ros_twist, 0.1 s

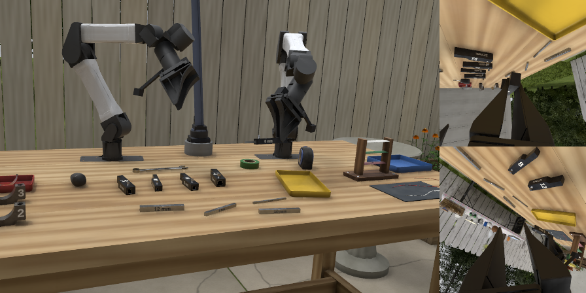R 257 -130 209, 68 31 -66, -71 48 -51, 32. L 357 157 130, 38 -61 -70, 92 33 20, 12. Camera 1465 -336 360, -94 27 -21, 26 96 5

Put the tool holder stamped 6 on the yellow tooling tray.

right_twist: {linear: {x: 0.000, y: 0.000, z: 0.000}, angular: {x: 0.00, y: 0.00, z: 0.00}}
right_gripper: {position: 0.031}
left_twist: {linear: {x: -0.022, y: 0.080, z: -0.033}, angular: {x: -0.12, y: 0.12, z: 0.93}}
left_gripper: {position: 0.002}
